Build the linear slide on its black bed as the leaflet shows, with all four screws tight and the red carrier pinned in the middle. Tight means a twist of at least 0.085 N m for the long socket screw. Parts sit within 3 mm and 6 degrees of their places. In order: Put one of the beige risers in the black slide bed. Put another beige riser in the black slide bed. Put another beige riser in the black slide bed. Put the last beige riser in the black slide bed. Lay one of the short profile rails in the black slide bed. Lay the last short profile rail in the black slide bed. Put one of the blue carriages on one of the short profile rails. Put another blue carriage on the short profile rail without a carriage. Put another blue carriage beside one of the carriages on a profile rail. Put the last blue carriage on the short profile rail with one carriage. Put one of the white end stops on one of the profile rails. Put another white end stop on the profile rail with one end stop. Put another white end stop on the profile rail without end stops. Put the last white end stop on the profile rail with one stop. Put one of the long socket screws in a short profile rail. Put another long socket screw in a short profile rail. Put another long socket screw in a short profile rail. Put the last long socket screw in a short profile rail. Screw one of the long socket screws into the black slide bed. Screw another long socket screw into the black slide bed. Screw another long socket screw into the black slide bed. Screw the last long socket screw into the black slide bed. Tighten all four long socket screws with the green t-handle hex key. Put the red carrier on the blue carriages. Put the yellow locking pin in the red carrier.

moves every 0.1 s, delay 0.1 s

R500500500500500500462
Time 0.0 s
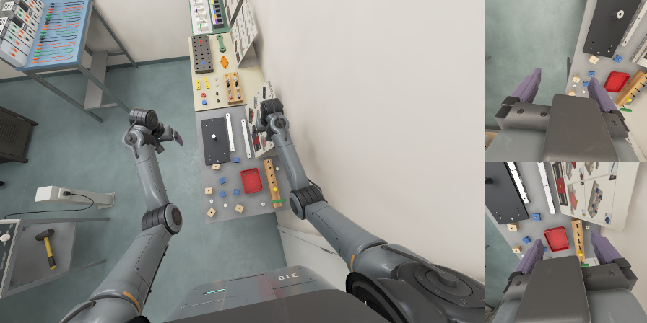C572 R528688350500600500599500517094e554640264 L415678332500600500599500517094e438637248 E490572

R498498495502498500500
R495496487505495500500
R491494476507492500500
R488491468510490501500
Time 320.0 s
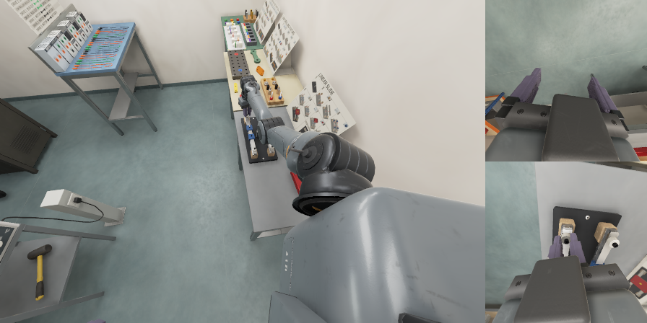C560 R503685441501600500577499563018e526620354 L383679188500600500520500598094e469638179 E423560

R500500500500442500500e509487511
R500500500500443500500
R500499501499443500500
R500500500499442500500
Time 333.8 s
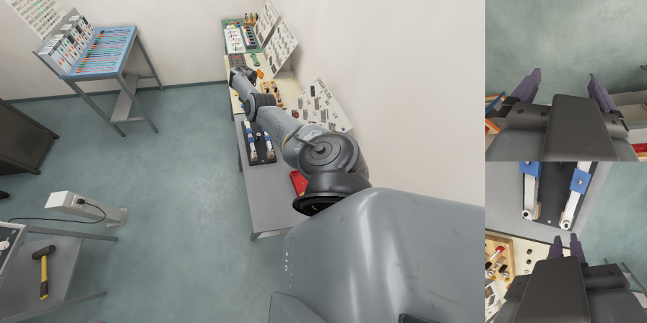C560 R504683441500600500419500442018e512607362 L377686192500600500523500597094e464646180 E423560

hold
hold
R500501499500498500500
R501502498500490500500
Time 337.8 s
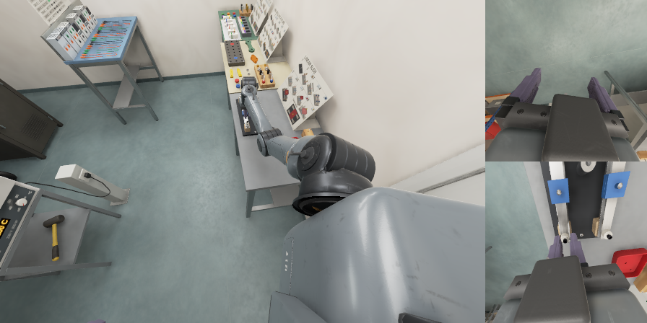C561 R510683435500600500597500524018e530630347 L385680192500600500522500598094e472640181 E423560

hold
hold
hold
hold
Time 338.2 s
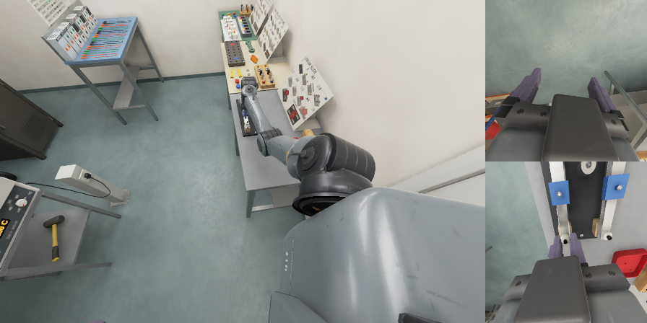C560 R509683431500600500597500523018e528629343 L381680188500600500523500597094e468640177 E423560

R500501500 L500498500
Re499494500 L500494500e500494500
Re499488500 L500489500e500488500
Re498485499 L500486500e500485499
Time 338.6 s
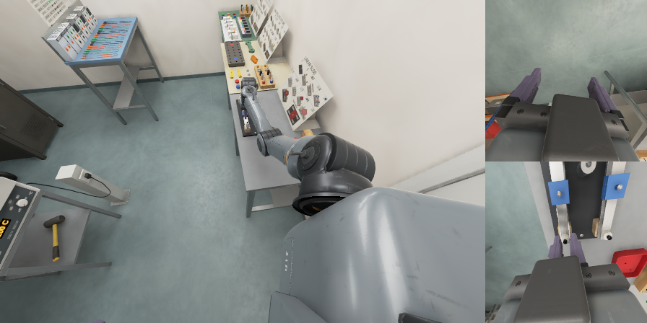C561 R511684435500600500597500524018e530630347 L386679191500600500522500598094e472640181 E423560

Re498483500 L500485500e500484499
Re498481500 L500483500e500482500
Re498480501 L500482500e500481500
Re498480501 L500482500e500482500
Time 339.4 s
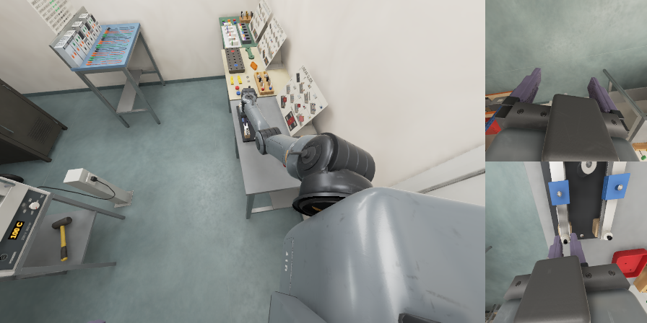C560 R505696435500600500597500523018e523626348 L378677192500600500523500597094e465637181 E423560

hold
hold
R500500499500488500500
R500500498500475500500
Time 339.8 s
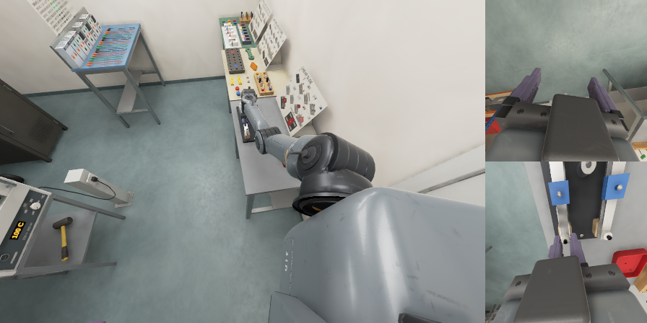C560 R505697435500600500597500525018e523625348 L378677192500600500523500597094e465637181 E423560

R500501497500462500500
R500502497500452500500
R500502497500448500500
R501501497500447500500
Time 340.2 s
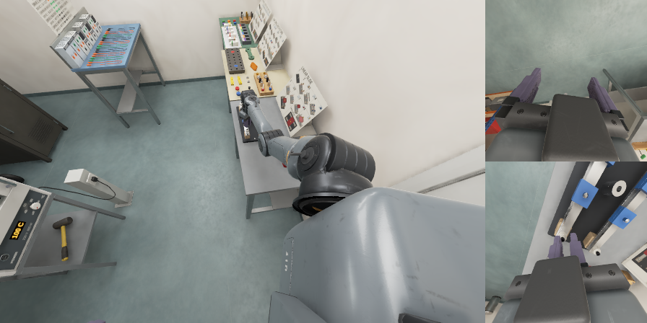C560 R508699432501600500562499578018e529628346 L384678189500600500521500598094e470638179 E423560

R500501497499447500500
R500501497499447500500
R500501497500447501500
R500502496500447501500
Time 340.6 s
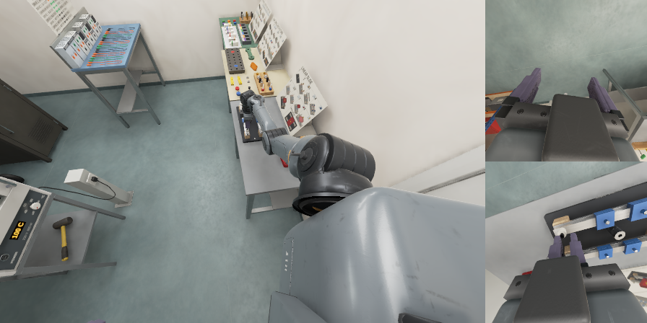C560 R505698432501600500486500599018e530627348 L378677192500600500523500597094e465637181 E423560

R500502496499447500500
R500501497499450500500
R500500498500457501500
R500501498500465501500
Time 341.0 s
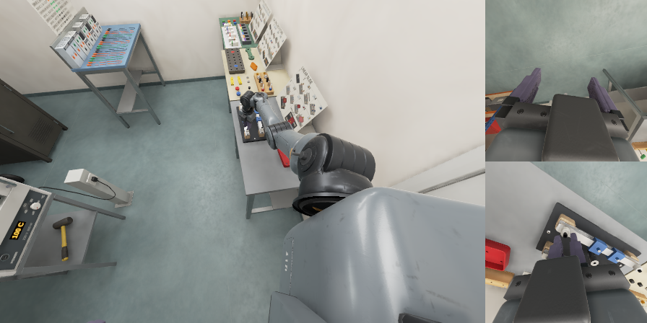C560 R505699430500600500416500554018e534622353 L378677192500600500523500597094e465637181 E423560

R500501498500476500500
R500500499500486500500
R500500500500493500500
hold
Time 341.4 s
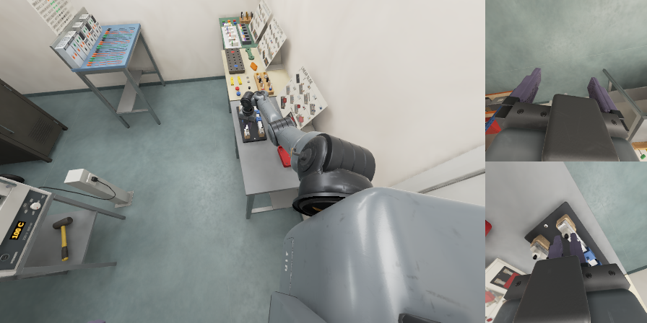C560 R505699430500600500405500530018e535620355 L378677192500600500523500597094e465637181 E423560

hold
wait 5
R500500501
hold
hold
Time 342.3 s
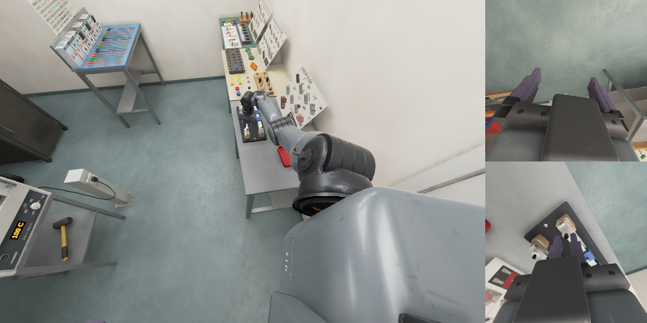C560 R508700429500600500404500529018e538621354 L384678189500600500521500598094e470638179 E423560

hold
R499506500
R499510500499500500500
R500509500
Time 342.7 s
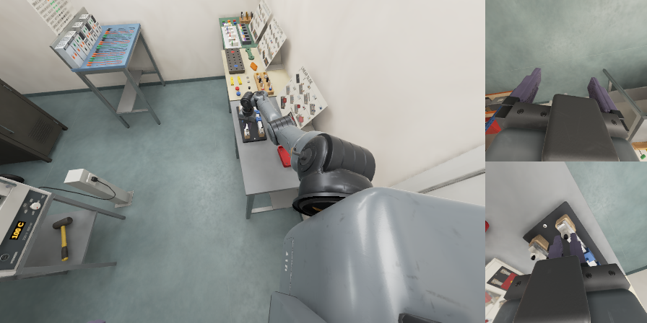C560 R505702430500600500405500530018e534619356 L378677192500600500523500597094e465637181 E423560

R500505501500500500482
hold
R500501500
hold
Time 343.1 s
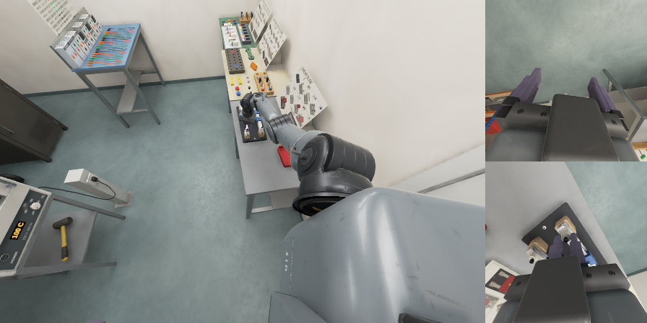C560 R508704429500600499404500529012e537619355 L384678189500600500521500598094e470638179 E423560

hold
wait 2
R499501500501525501500e499511491
R499501500501549500500
R499501500500557500500
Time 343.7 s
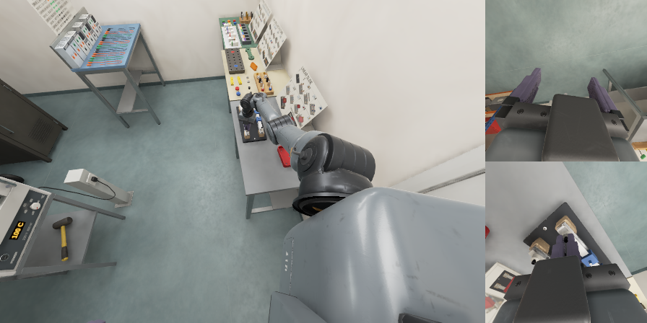C560 R505703430500600500410500544009e534620354 L378677192500600500523500597094e465637181 E423560

R499501501500558501500e492517484
R498500501501558501500
R498500501501558500500
R498500501501558501500
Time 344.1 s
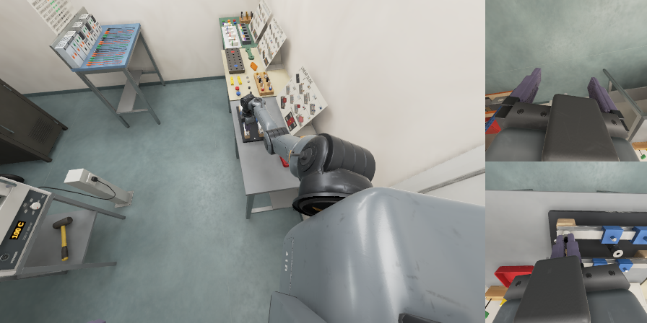C560 R508704429501600500486500599009e533629346 L384678189500600500521500598094e470638179 E423560

R498500501501559501500
R498500502501559501500
R498500502500558501500
R498500502501558501500
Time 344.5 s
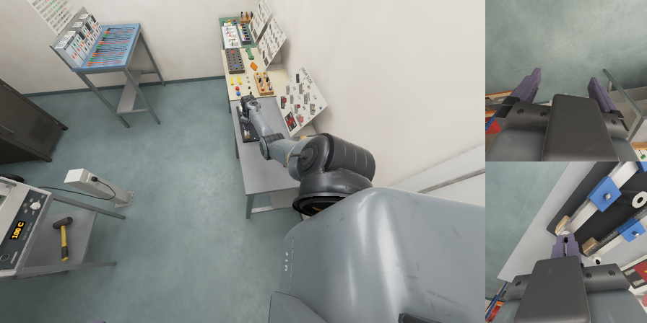C560 R508704429501600500568500573009e529631343 L384678189500600500521500598094e470638179 E423560

R499500502501558500500
R499500502501558500500
R499500502501558501500
R499500502501558501500
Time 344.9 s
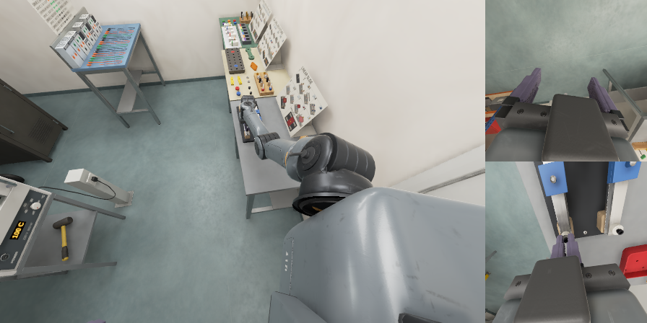C560 R508704429501600500600499494009e524628344 L384678189500600500521500598094e470638179 E423560

R499500502500558500500
R500500502500558500500
R500500502501558500500
R500500501501559500500
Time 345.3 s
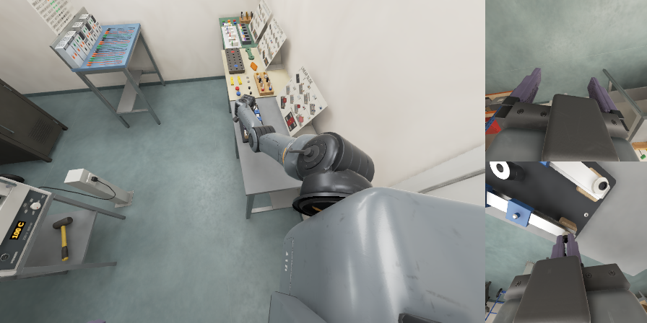C560 R508704429501600499559499419009e518621349 L384678189500600500521500598094e470638179 E423560

R499500501501558500500
R499500501501558500500
R499500501501558500500
R499500501501558500500
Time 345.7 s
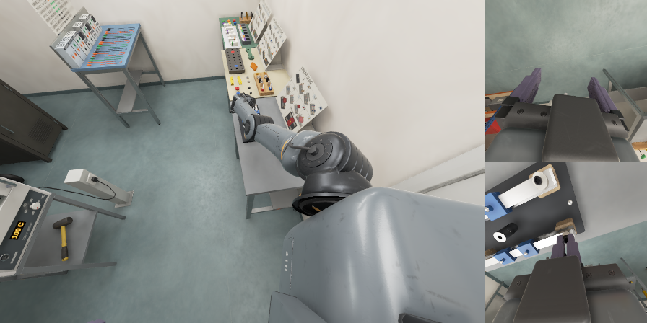C560 R508704429501600499475500403009e515612355 L384678189500600500521500598094e470638179 E423560

R499500501501554501514
R499499501501536501509
R499499501500516500500
R499499501500505500500
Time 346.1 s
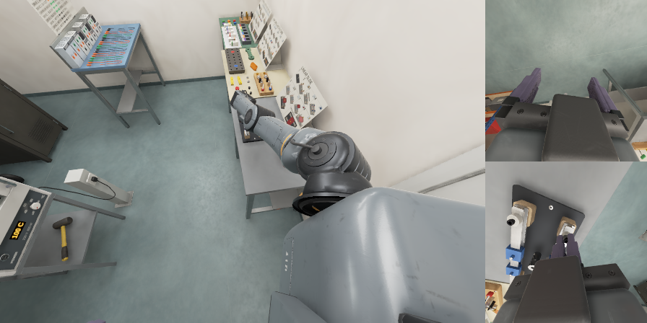C560 R508704429500600500422500438009e516608357 L384678189500600500521500598094e470638179 E423560

hold
R500501500
hold
hold
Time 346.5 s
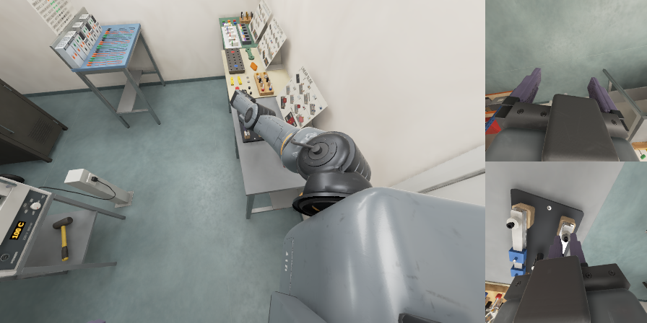C560 R505703430500600500420500441018e513607358 L378677192500600500523500597094e465637181 E423560

hold
hold
R501500500500475500500
R500500500500450500500
R500501499500442500500
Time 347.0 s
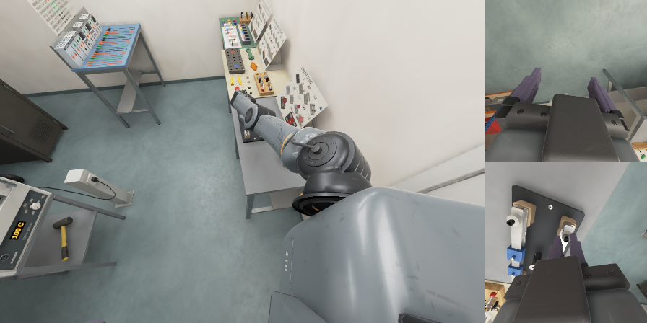C560 R505703431501600500438500422018e512610357 L378677192500600500523500597094e465637181 E423560

R500500500500442500500e500518488
R500500500500442500500
R500501500500442500500
R500501500500442500500
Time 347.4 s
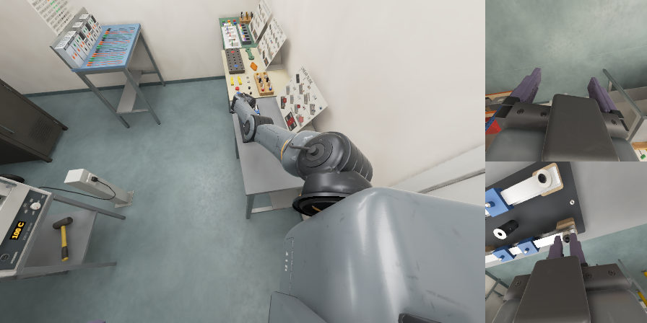C560 R505703430501600500511500401018e512616353 L378677192500600500523500597094e465637181 E423560

R500500500500442500500
R500500500500442500500
R500501500500442500500
R500501500500442500500
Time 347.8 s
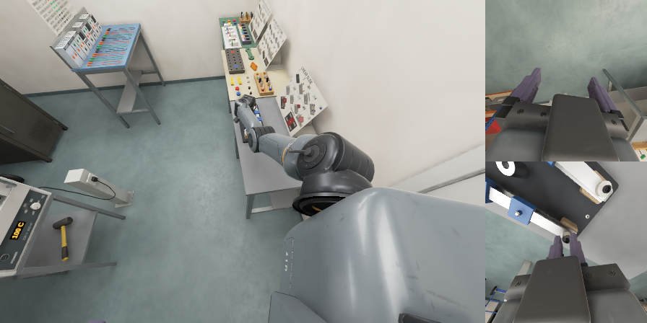C560 R508704429500600501585500448018e520625346 L384678189500600500521500598094e470638179 E423560

R500500500500442500500
R500500500499442500500
R500500500499442500500
R500500501500442501500
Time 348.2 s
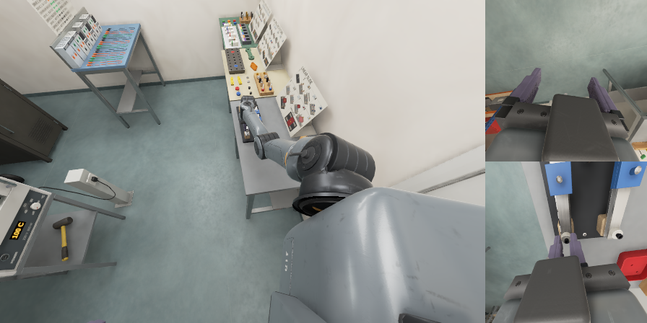C560 R508704429501600500589499545018e527630343 L384678189500600500521500598094e470638179 E423560

R500500500500442501500
R500500500500443500500
R500500501500442500500
R500500501500442501500
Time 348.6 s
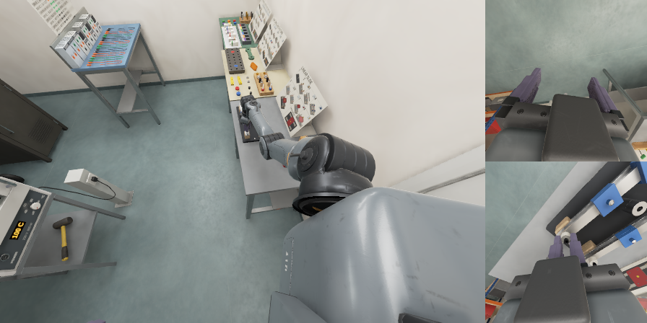C560 R508704429501600500532499595018e531630344 L384678189500600500521500598094e470638179 E423560

R500500500499443501500
R500500500499442500500
R500500500500447500482
R500500500500469501500
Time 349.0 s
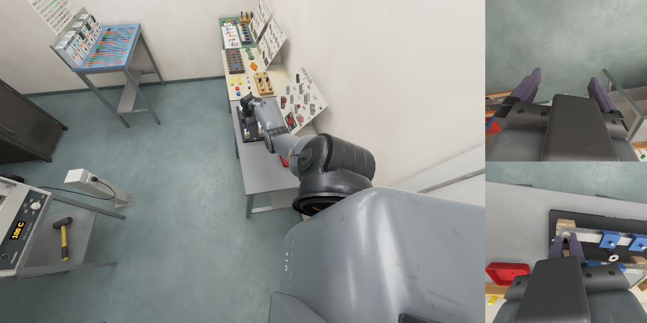C560 R508704429501600500445500584018e535626349 L384678189500600500521500598094e470638179 E423560

R500500499500497501500
R499500500500526500500
R499500500500548500500
R498500501500557501500
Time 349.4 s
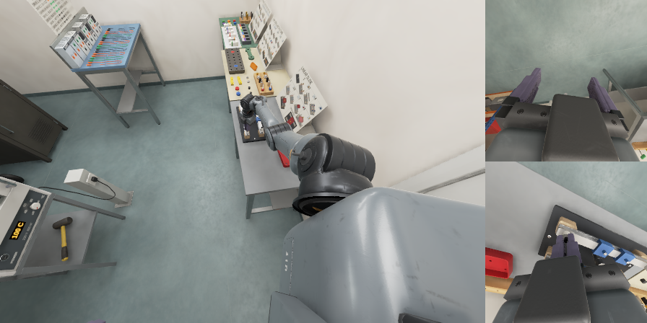C560 R508704429500600500437500578009e536625350 L384678189500600500521500598094e470638179 E423560

R498500501500558501500
R498500501501559500500
R498500501501559500500
R498500502501559501500
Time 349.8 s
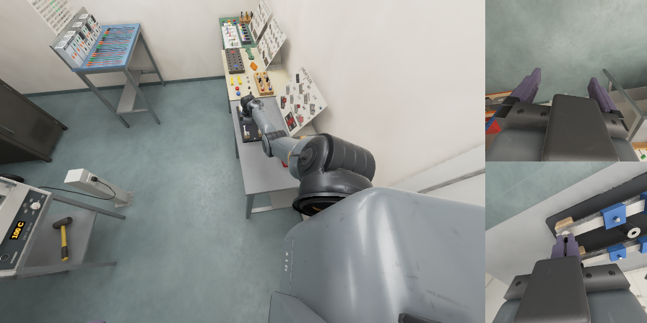C560 R508704429501600500529500596009e532630344 L384678189500600500521500598094e470638179 E423560

R498500502501559501500
R498500502501559500500
R499500502501559500500
R499500502501559501500e483492504
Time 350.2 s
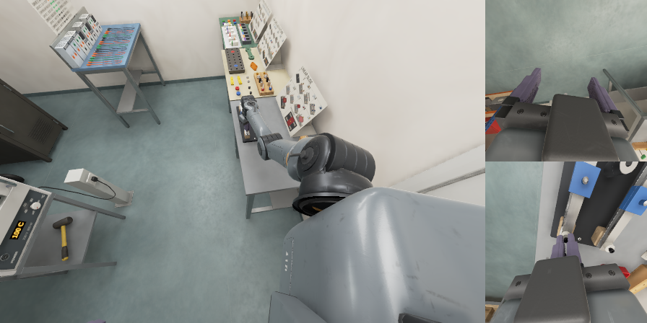C560 R508704429501600500588499548009e528630343 L384678189500600500521500598094e470638179 E423560

R499500503501559501500
R499500503501559500500
R499500502501559500500
R500500502501559500500
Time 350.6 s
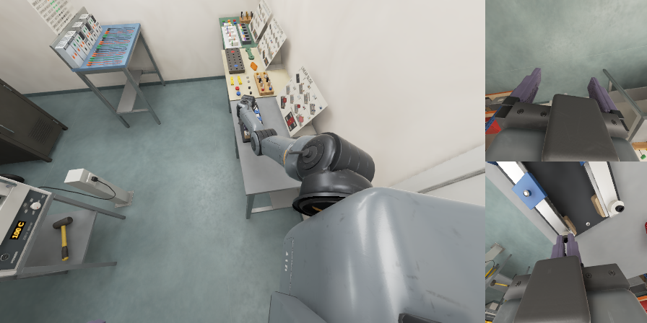C560 R508704429501600499588499453009e520624347 L384678189500600500521500598094e470638179 E423560

R500500502501558500500
R500499502501559500500
R500499502501559500500
R500499502501559500500
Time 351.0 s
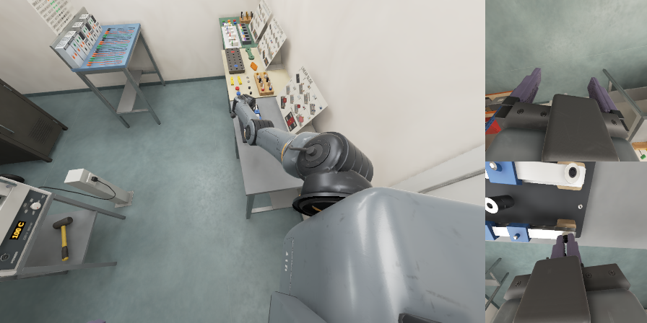C560 R508705429500600499519499402009e516615353 L384678189500600500521500598094e470638179 E423560

R500499501501558500500
R500499501500559500500
R500499501500555500514
R500499501500535500509
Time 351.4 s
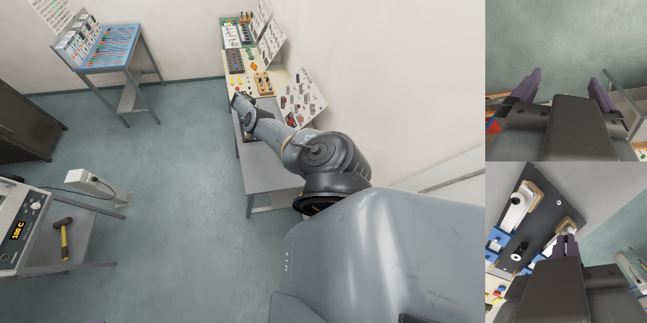C560 R508705429500600499436500423009e516608357 L384678189500600500521500598094e470638179 E423560

R500499501500515500500
R500499501500505500500
hold
hold
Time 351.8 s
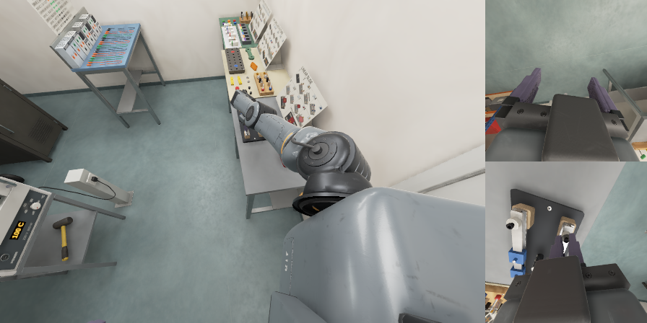C560 R508704430500600500420500440018e517607358 L384678189500600500521500598094e470638179 E423560

hold
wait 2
R500500500500475500500e496509493
R500500500500450500500
R500501499500442500500
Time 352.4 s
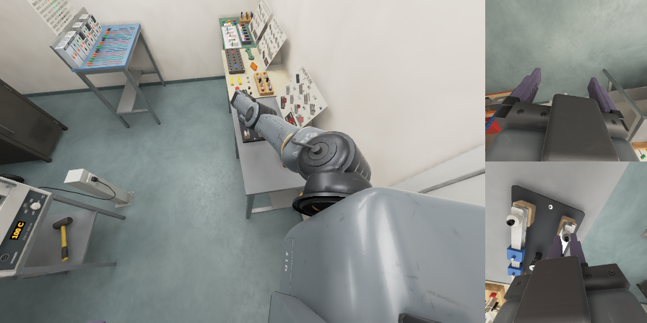C560 R505703431500600500438500422018e512610357 L378677192500600500523500597094e465637181 E423560

R500501500500442500500
R500500500500442500500
R500500499500441500500
R500501500500441500500
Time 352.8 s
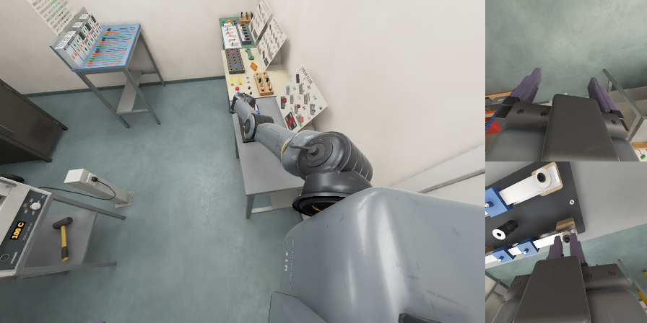C560 R505703431501600500511500401018e512615353 L378677192500600500523500597094e465637181 E423560

R501501500500442500500
R501500500500442500500
R500500500500442500500
R500501500500442500500
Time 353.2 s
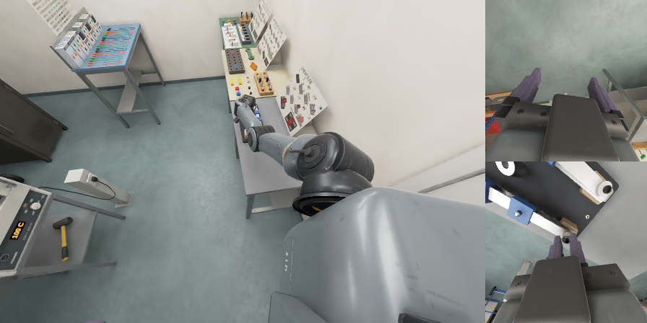C560 R505703430501600500585500447018e516623348 L378677192500600500523500597094e465637181 E423560

R500501500500442500500
R500500500499442500500
R500500500499442501500
R500500501500443501500
